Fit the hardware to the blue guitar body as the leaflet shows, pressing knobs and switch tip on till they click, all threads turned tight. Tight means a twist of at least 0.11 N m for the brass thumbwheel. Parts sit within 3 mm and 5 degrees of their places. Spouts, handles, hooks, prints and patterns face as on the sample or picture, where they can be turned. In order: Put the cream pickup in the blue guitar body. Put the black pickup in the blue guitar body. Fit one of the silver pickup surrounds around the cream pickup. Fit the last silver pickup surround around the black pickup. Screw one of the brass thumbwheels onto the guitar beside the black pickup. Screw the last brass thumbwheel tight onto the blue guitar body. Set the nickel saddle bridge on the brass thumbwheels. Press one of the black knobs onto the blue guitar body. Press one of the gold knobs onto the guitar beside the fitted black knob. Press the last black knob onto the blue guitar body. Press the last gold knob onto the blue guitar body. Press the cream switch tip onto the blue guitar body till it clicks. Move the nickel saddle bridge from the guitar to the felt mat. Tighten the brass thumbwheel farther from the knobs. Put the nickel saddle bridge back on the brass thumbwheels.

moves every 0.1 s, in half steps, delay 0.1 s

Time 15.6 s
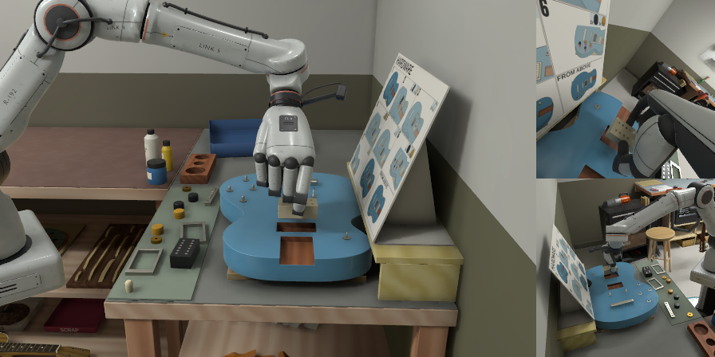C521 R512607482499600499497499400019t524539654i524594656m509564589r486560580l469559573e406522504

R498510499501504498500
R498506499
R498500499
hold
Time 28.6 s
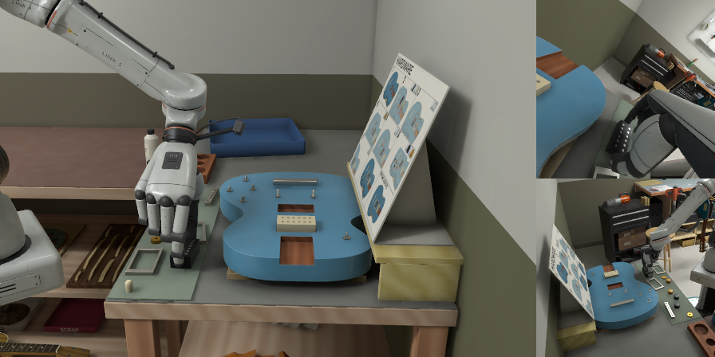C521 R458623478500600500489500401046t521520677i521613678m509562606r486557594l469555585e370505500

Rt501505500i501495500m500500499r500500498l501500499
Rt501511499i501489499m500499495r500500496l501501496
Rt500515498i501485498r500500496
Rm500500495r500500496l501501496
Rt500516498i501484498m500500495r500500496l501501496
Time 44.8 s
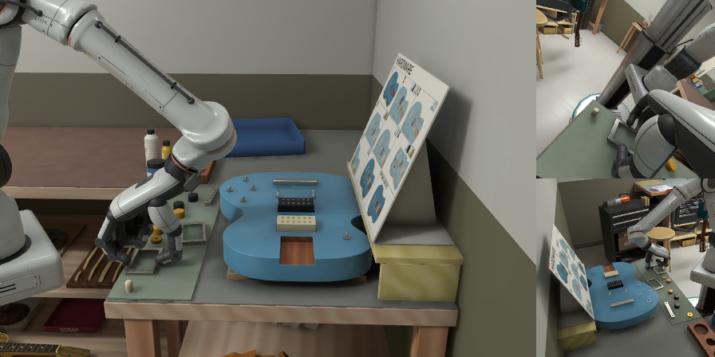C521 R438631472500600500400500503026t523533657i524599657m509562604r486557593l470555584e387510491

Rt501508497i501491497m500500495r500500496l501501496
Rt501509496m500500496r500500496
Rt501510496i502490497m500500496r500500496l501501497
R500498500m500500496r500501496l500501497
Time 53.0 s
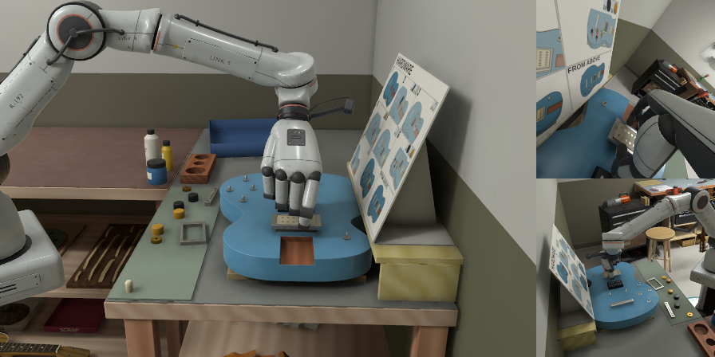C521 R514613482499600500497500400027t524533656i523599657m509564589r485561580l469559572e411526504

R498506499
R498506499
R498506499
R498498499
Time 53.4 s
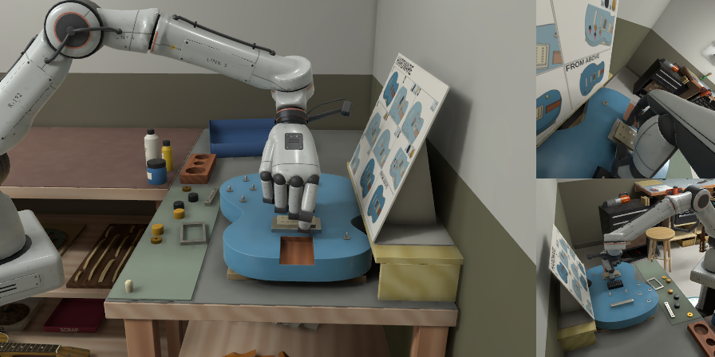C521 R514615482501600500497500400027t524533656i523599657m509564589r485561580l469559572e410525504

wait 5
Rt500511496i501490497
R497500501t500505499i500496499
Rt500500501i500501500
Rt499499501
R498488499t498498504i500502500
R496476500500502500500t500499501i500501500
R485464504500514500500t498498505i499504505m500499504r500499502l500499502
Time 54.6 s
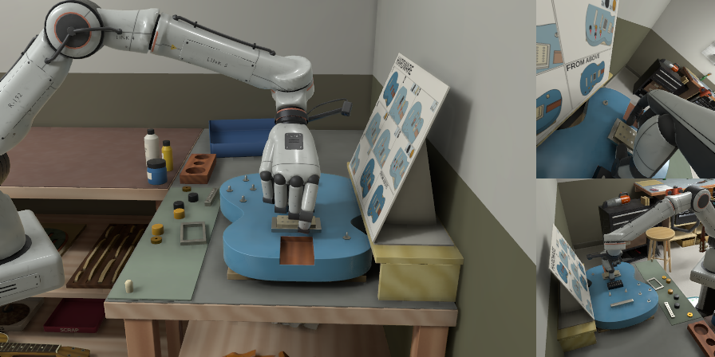C521 R514614482501600500497500400029t523532657i523600657m509564589r485561580l469559572e410525504

R469466511500526500500t499498501i499503504m500498509r500500505l501496504
R444480519500540500500i499502503m500497511r500498505l501497507
R416492527499552502500m500499510r501495506l501499504
R405498533499558502500m500500506r500496506l501500503
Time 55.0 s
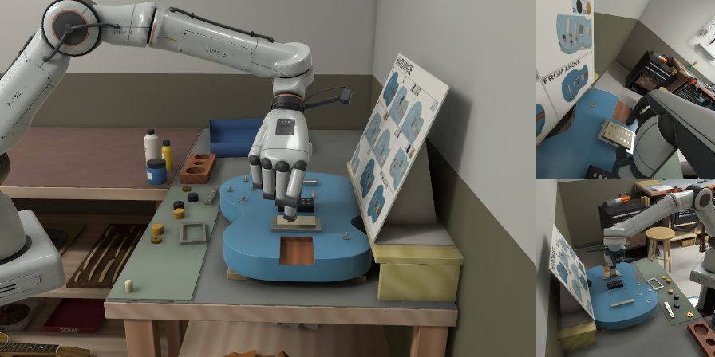C521 R508608485501600500479500402032t522530660i522604661m509562598r485560584l469556576e409524505

R403498534501560503500m500501504r500498505l501500502
R403500534501560503500l501500502
R401500533501558503500r500500503l500500502
R403500534502558505500r500500503l500500502
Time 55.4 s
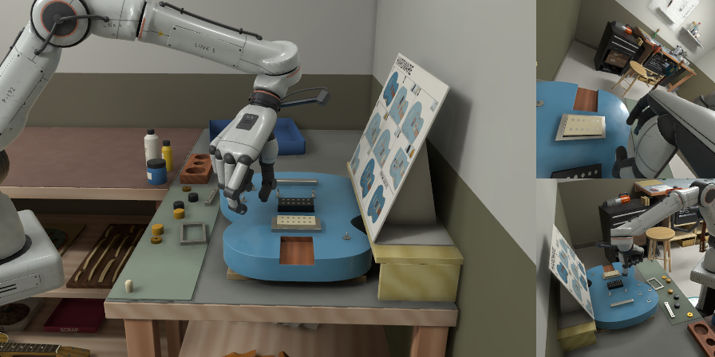C521 R488608492502600499440501420032t522530659i522604661m509562605r486556590l470556580e403520506

R403498532502558505500l500500503
R403502532503560503500r500501502
R406508531501558503500l501500502
R434526522500552504500
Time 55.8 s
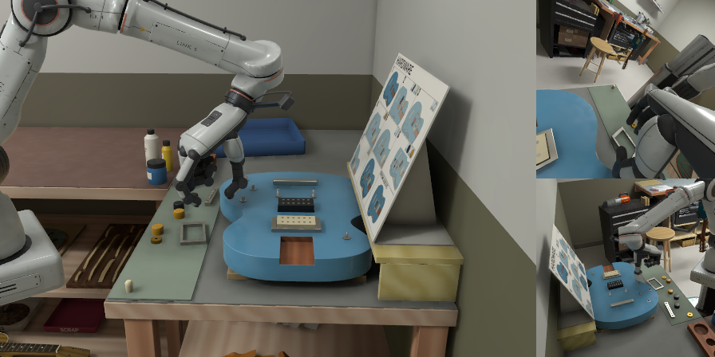C521 R468609499502600499412502453032t522530659i522604661m509562605r486556593l469556583e396515504

R463544510502542505500
R486544503503530503500
R493532501502520501500
R497520501502510501500
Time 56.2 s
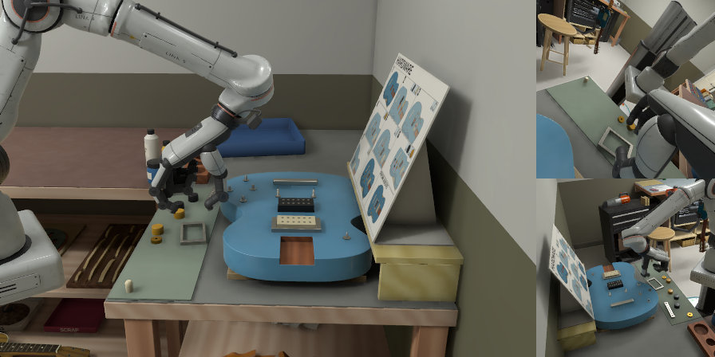C521 R458616502501600499402501482032t522530659i522604661m509562605r486557594l470556584e395514502

R498512499502504501500
R498506499
hold
R498500499
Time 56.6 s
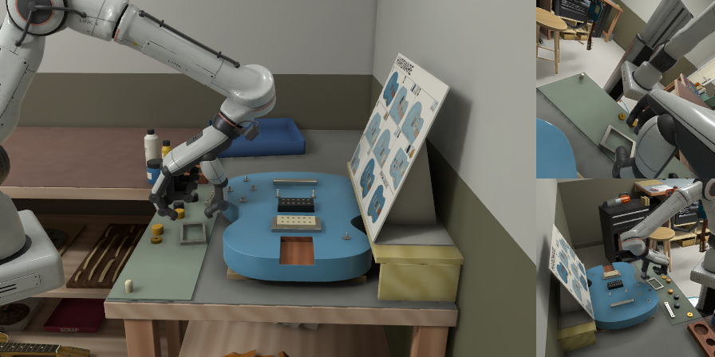C521 R458620502500600499401500487032t522530659i522604661m509562605r486557594l470556584e396515502

hold
hold
R498512499
R498526499
R498536499
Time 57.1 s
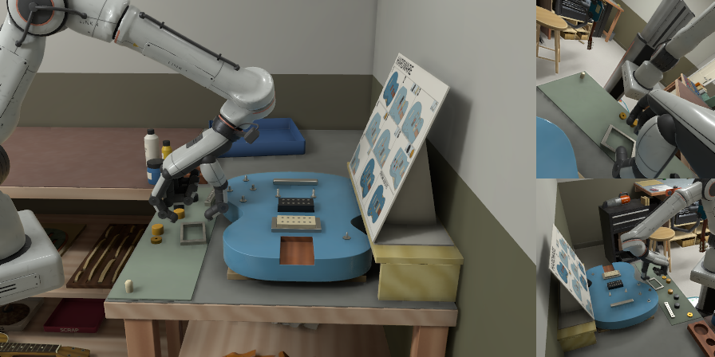C521 R458622502500600499401500487032t522530659i522604661m509562605r486557594l470556584e397515502

R500536500
R498530499
R497520501501500498500t501502495i501497495
R498510499t501505495i501495495
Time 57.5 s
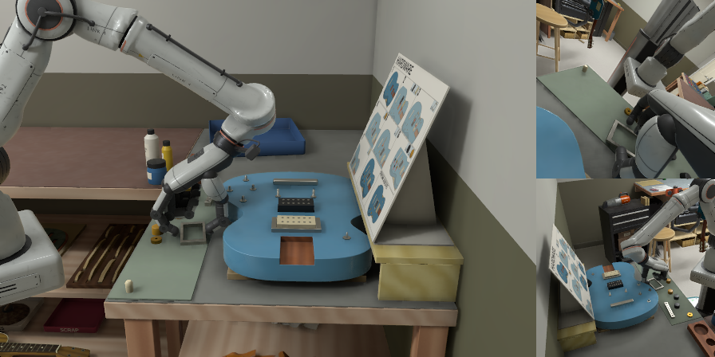C521 R458629502500600499401500487032t522530659i522604661m509562605r486557594l470556584e400517502

R498504499t501504496i501495496
R498502499t501503499i501496499
Rt500497503i500499500
Rt500502502i501496499m500500499r500500498l500500499
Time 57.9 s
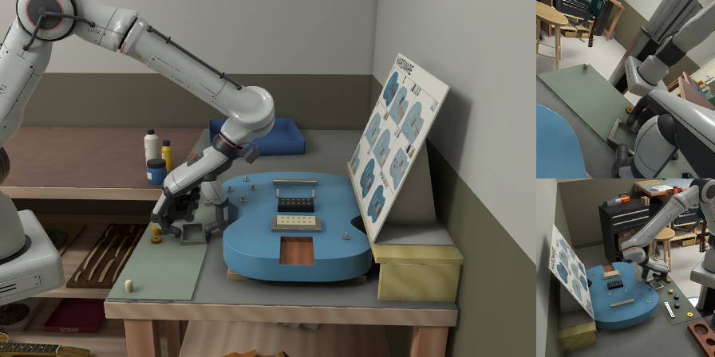C521 R458631502501600499401501487027t523533655i524599656m509562605r486557594l470556584e400517502

Rt500507500i501492497m500500495r500500496l501500496
Rt500505500i501496499r500500496
Rt500505498i500495499m500500495r500500496l501501496
Rm500500496r500500496l500501497
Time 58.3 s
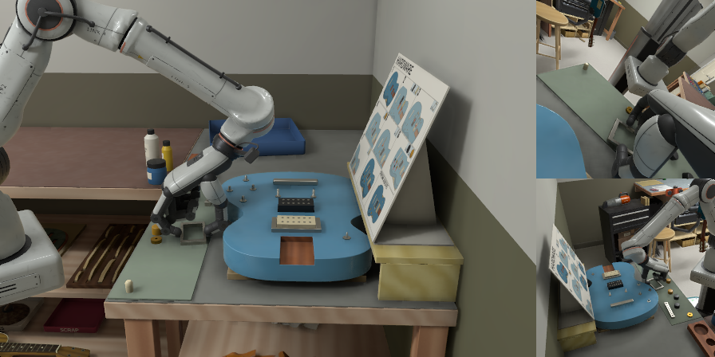C521 R458631502501600500401501487027t523533657i524599656m509562600r486557590l470556581e400517502

Rm500500496r500501496
R498498499t500506498i501494498l500501498
R498488499500496500500
R500472500500492500500t501507497i501493498m500500498r499502498l500501498
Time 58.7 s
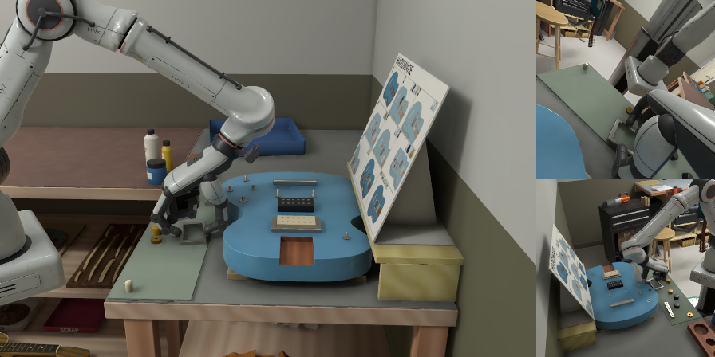C521 R458630502501600500401501487027t523532656i524599656m509562596r486558586l470557577e400517502

R500444500502478501500
R500422500502464501500t500509497i501492497m500501498r500501497
R511408500502454501500
R528408501502448501500t500510497i501490497m500501498r500501497l501500498
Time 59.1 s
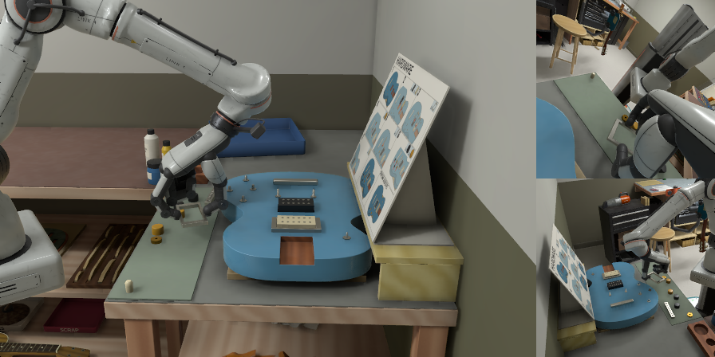C521 R459617502501600501406501467027t523533656i523599657m509563594r486559584l469558576e395514503

R560432502501446503500
R587462505499446502500t501511496i502489496m500500497l500501498
R604486506499446502500t501512496i502488496r499501498
R609496505500446500500
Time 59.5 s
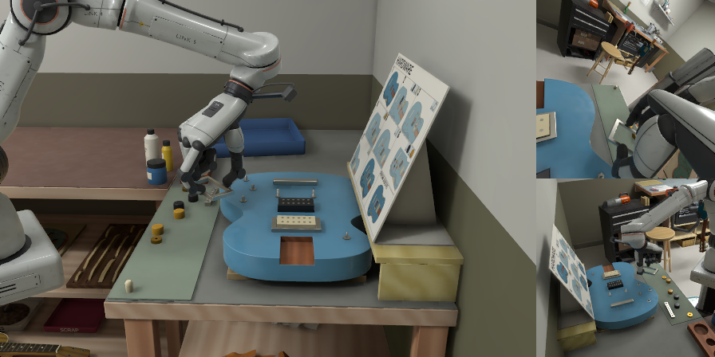C521 R473604503498600503426500433027t523533656i524599657m509564591r486560581l469559574e396515506

R607500505500446500500
R607500505500446500500
R607500505501446498500m500501499r500501499l500500499
R607498505501446498500
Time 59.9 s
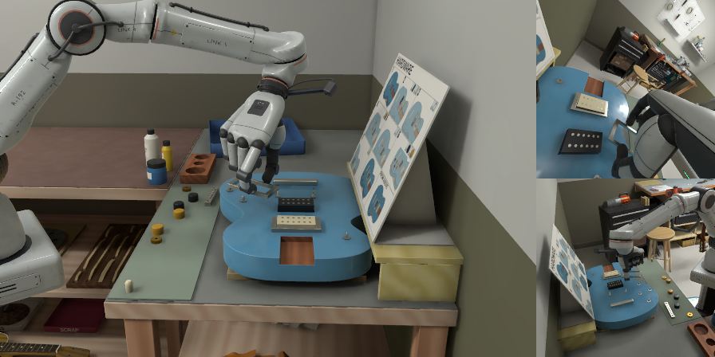C521 R496604504494600502458499409027t523533656i524599657m509563590r485560580l469559573e409525511

R594498504502450496500
R575502504502460496500
R547508503502472496500
R522518501500482496500
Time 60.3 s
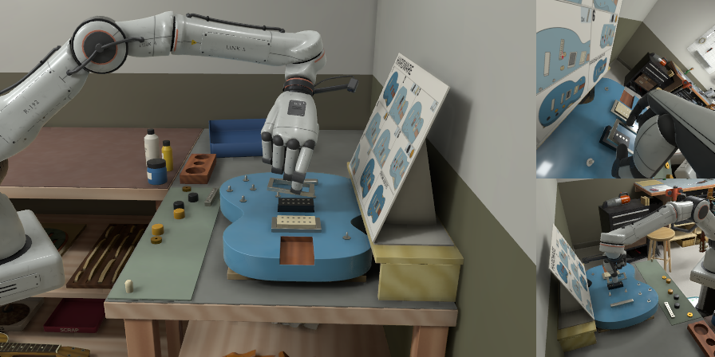C521 R514605505492600501489500401028t523533656i524599657m509564589r485561579l468559572e417534513

R504516500500490496500
R500510500
R498504499501498498500
R498504499
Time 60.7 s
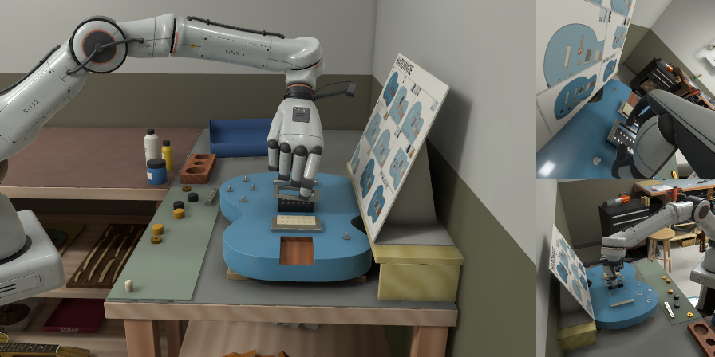C521 R516608505493600500496500400028t523533656i524599657m509564589r485561579l468559572e417533513

hold
hold
hold
R498500499
R498504499
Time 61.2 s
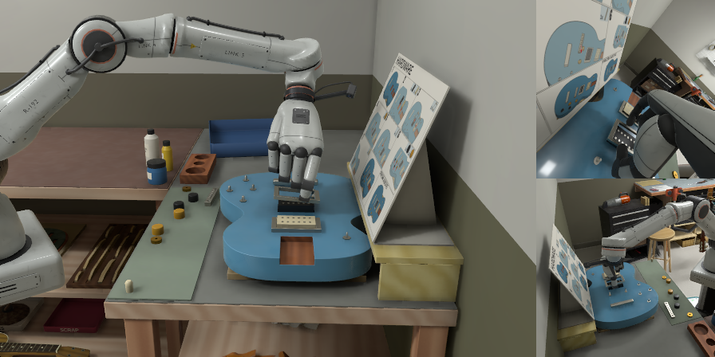C521 R516609505494600500496500400028t523533656i524599657m509564589r485561579l468559572e417533513

R498506499
R498506499
R496504498
R494504498
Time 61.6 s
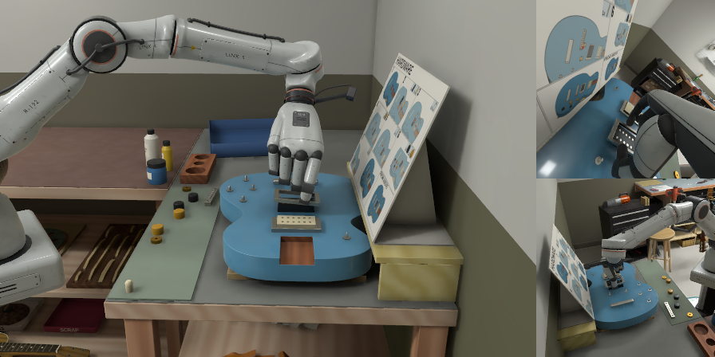C521 R516610505493600500496500400028t523533656i524599657m509564589r485561579l468559572e417533513

R496504498
R498504499
R498506499499500497500
R497506501499500493500
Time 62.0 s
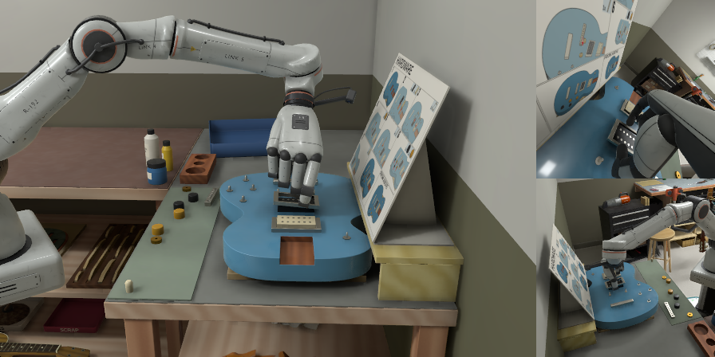C521 R516612505494600500496500400028t523533656i524599657m509564589r485561579l468559572e417533513

R496506500499500491500
R496504500499500491500
R496504500501500492500
R497506501
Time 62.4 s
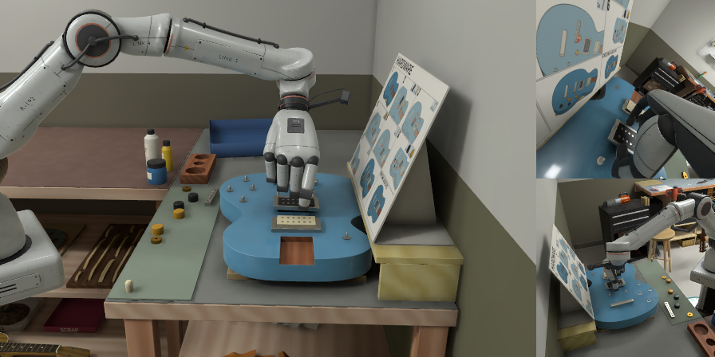C521 R516614505500600500496500400028t523533656i524599657m509564589r485561579l468559572e414530513

R499506497
R499506497
R498498499
hold
